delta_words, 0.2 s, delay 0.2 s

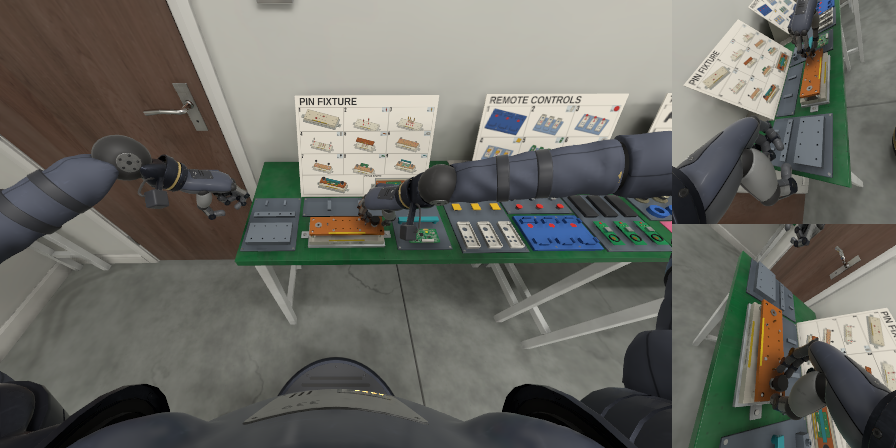R 109 472 383, 10 97 20, -89 -1 46, 31, tips 15 24 125, 24 70 125, 7 69 125, -10 40 66, -21 39 60. L -261 423 367, 1 100 0, -81 1 -58, 11, tips 18 -28 106, 17 -66 108, 7 -43 74, -10 -40 66, -21 -39 59. Base. Head 0 52. Camera 1348, 0 79 61, 100 0 0

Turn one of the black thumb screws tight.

R right 2 down 2 near 2 tipaway 14 ccw 30 tipright 3 close 1t499500500i500501501m500500500r500500500l500500500 L right 0 open 1t500500500i500500500m500500500r500500500l500500500 B500500500 E499500
